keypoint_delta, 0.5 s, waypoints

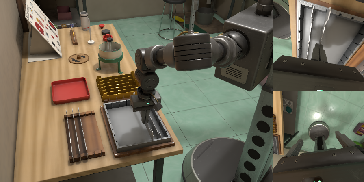R 338 493 1450, 0 100 0, 68 0 73, 110. L 37 771 882, -1 100 4, -96 0 -27, 1. Camera 826, 0 58 81, 100 0 0

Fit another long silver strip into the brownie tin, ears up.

R500500500501500500501500500 L499516505507500493498500491
